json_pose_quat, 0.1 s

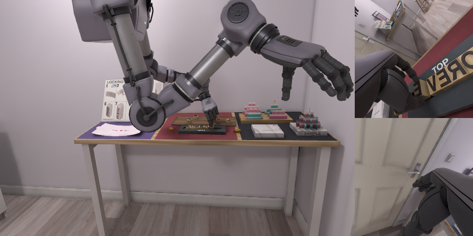R 463 -353 354, 32 -3 -95, 60 -76 23, 96, tips 15 -12 123, 26 105 124, 5 106 125, -16 106 122, -40 102 103. L 366 386 49, 31 -10 -95, 5 99 -9, 18, tips 15 -23 124, 22 -66 125, 5 -45 63, -12 -43 55, -28 -40 51. Base. Camera 178 -827 462, 0 96 -29, 100 -2 -6
{"right": {"position": [0.463, -0.353, 0.354], "rotation": [0.068, 0.927, 0.337, 0.150], "gripper": 0.096, "thumb": [0.015, -0.012, 0.123], "index": [0.026, 0.105, 0.124], "middle": [0.005, 0.106, 0.125], "ring": [-0.016, 0.106, 0.122], "little": [-0.040, 0.102, 0.103]}, "left": {"position": [0.366, 0.386, 0.049], "rotation": [0.156, 0.018, 0.986, -0.049], "gripper": 0.018, "thumb": [0.015, -0.023, 0.124], "index": [0.022, -0.066, 0.125], "middle": [0.005, -0.045, 0.063], "ring": [-0.012, -0.043, 0.055], "little": [-0.028, -0.040, 0.051]}, "base": [0.000, 0.000, 0.000]}

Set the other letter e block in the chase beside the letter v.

{"right": {"position": [0.464, -0.353, 0.354]}, "left": {"position": [0.365, 0.386, 0.044], "rotation": [0.154, 0.021, 0.986, -0.053], "gripper": 0.002, "thumb": [0.018, -0.041, 0.120], "index": [0.021, -0.050, 0.120], "little": [-0.027, -0.040, 0.051]}}
